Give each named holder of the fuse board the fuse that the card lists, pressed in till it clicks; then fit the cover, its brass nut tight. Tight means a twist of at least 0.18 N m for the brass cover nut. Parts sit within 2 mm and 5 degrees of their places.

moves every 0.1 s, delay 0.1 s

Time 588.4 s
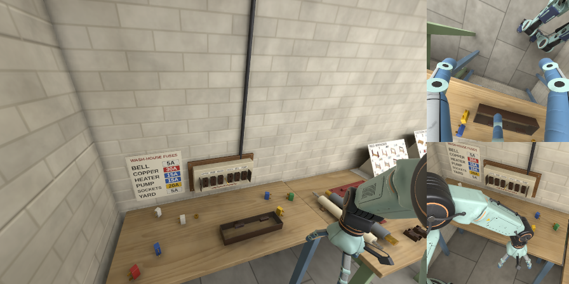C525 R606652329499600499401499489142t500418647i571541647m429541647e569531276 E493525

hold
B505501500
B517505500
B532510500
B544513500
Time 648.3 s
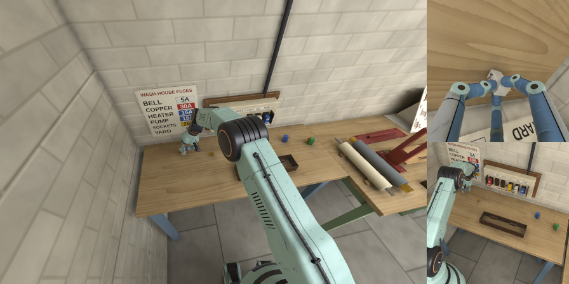C548 R462674386458591501409458503013t500490642i515505645m484506645e520576316 E497548

R500480500500501500500
R503471499499502500500
R517467496497509497500
R534470492496518495500
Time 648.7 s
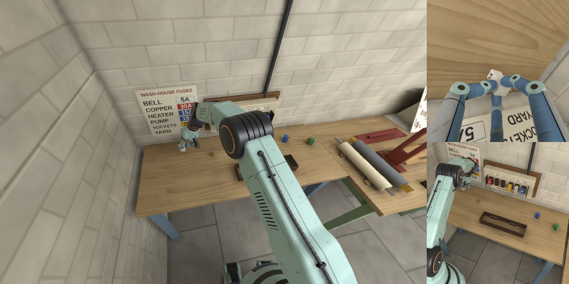C548 R463664386459591501409459506013t500490642i515505645m484506645e521571314 E497548

R546475489496525494500
R554477488496530493500
R558479489497532493500
R559479492499533494500t500520487i465485473m535485473
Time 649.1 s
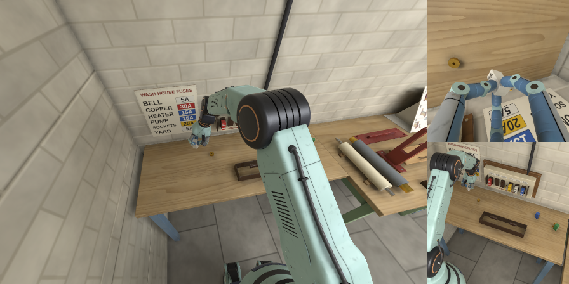C548 R484653381469595510416468543013t500490642i515505645m484506645e529552306 E497548

R557479496501533497500
R557479500503533498500
R558479505504534500500
R555480509506533501500
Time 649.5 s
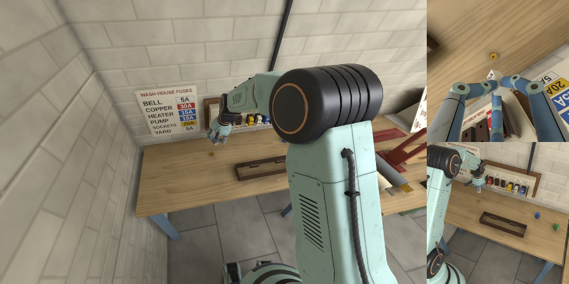C548 R509644380482595525445469578013t500490642i515506645m484507645e539537296 E497548

R549482513507529502500
R538486516506523502500
R522493520504515501500
R507498523502507500500
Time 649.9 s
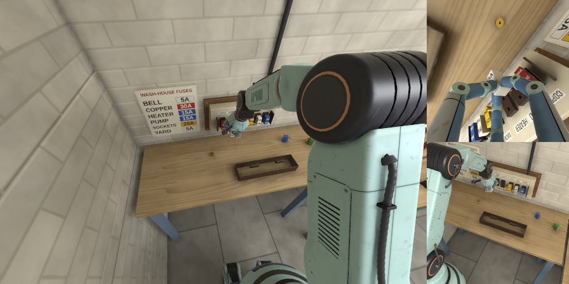C548 R529637387491592539480460589013t500490642i515506645m484507645e545532290 E497548

R500501520
R498501514500501500500
R499500506t500519488i465486473
R499500502501500500500
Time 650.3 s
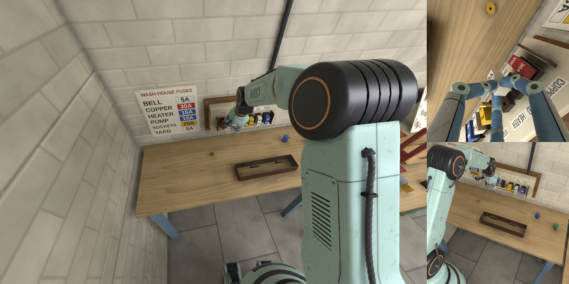C548 R529637394493592540484460590013t500490642i515506645m484507645e545535295 E497548

hold
Rm536485472
hold
R500500501
R499500502
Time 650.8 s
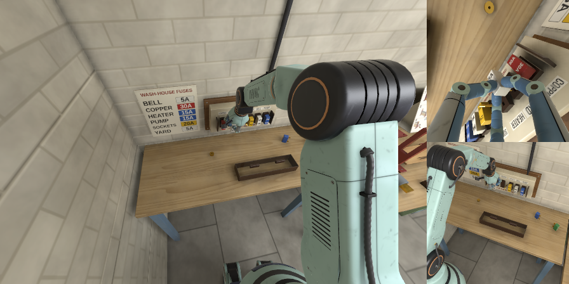C548 R529637394493591540484459590013t500490642i515506645m484507645e545536295 E497548

R499500504499501499500
R498500505499502499500
R498500507t500518488i464486472
R498501507
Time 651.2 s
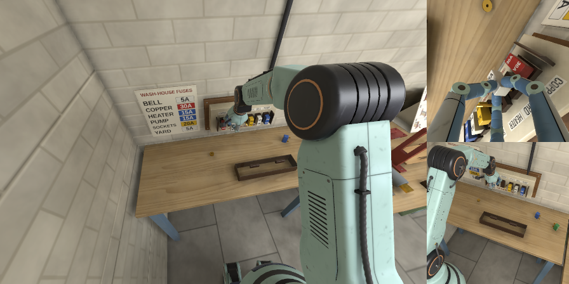C548 R528637396494592540485460590013t500490642i515506645m484507645e545537296 E497548

R499501506500500499500
R499499504
R499499503500500500500
R500500502t500518489m537486471
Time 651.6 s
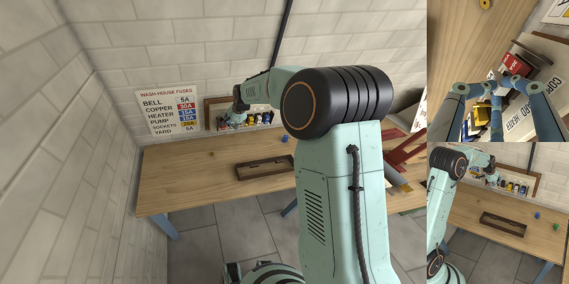C548 R528638398495592539485460591013t500490642i515506645m484506645e544538298 E497548

hold
hold
R499500504502500500500
R499501507503500501500
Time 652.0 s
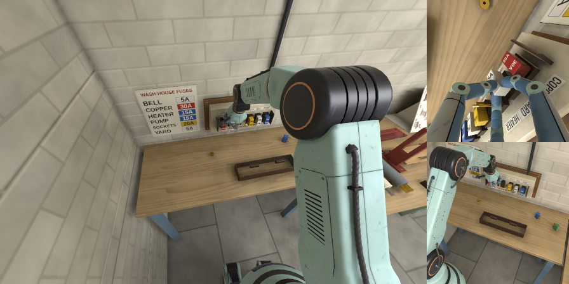C548 R528638398495592539485460591013t500490642i515506645m484506645e544539298 E497548

R498502509505500501500
R498501509507500501500
R498501509506500501500
R498502509505500501500
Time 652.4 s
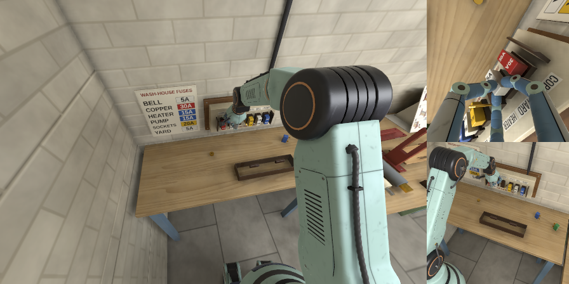C548 R527638401494589545485454588013t500490642i515506645m484506645e544539299 E497548

hold
Rt500521486i467484473m534484473
R499500505499500500500
R499500502496500499500
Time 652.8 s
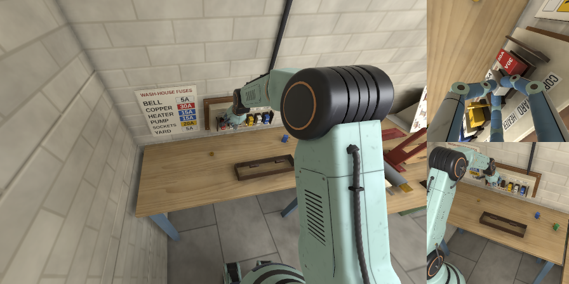C548 R527638401493588547486453587013t500489642i515505645m483506645e544538299 E497548

R500499500495500499500
R500499498496500499500
R500499497498500500500
hold
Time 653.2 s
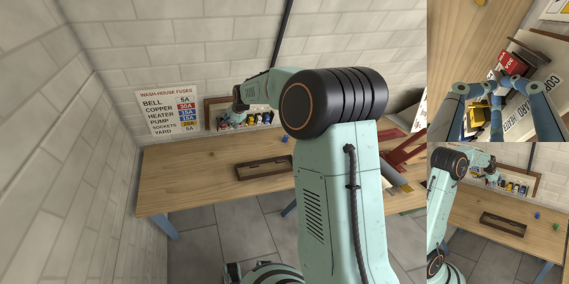C549 R528638400495591541485459590013t500490642i515506645m484506645e544539298 E497548

R500499498
hold
Rt500515491i473487481m528487481
Rt500505497i490495495m510495495
Rt500499500i501500500m499500500
Rt500497500i502501500m498501500
Rt500496500i502501500m498501500
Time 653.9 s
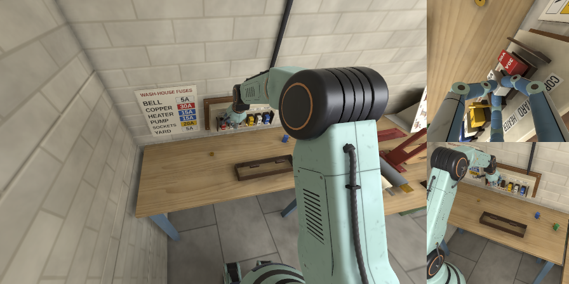C548 R528638400494591541485459590015t500490642i516507645m482507645e544539299 E497548

Rt500497500
hold
Ri501501499
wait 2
R500496498i501500500
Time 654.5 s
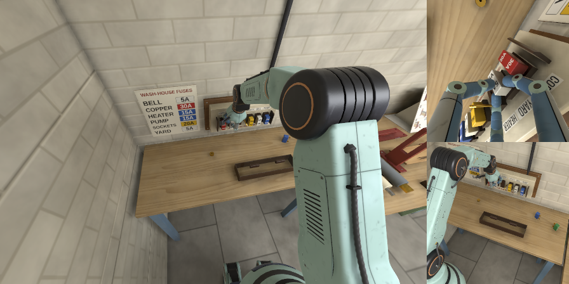C548 R528638400494591541485459590021t500486642i518508644m480508646e544539299 E497548

R501492495
R502488489
R504485484
R507486475499500499500t500496502i501502501m500501500
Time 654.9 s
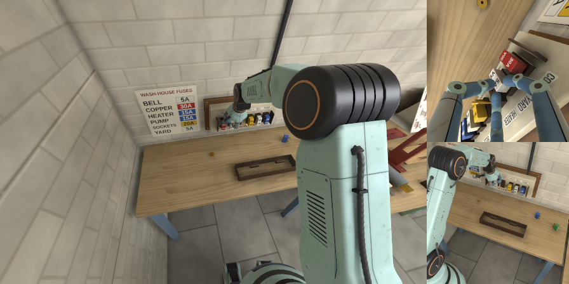C548 R528635397494591541485459590021t500486642i518508644m480508646e545536296 E497548

R513491469498500498500t500488504i506506502m495505501
R528499473496500497500t500485504i508507502m493506501
R543508480493501494500t500488502m494506501
R553515488491502493500
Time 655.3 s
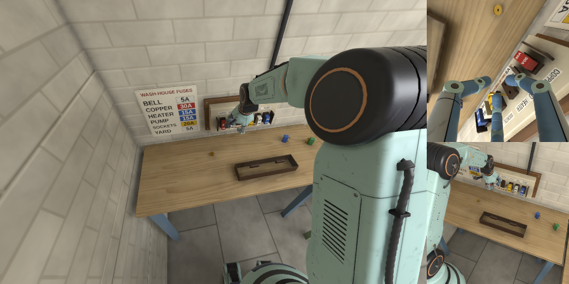C548 R535631386497592539484461591035t500476646i523512646m477512646e548529287 E497548

R558517492490502492500t500497500
R561518493490502492500
R561518494490503492500
R559518495490503493500
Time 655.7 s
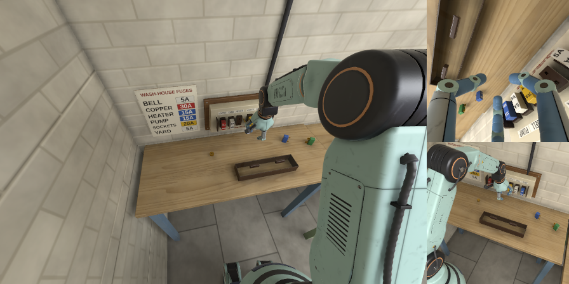C548 R559638381507596526483476595045t500469646i526515646m474515647e554531290 E497548

R558518498491502493500
R553517506493502493500
R547516515495501494500
R540514527498500495500
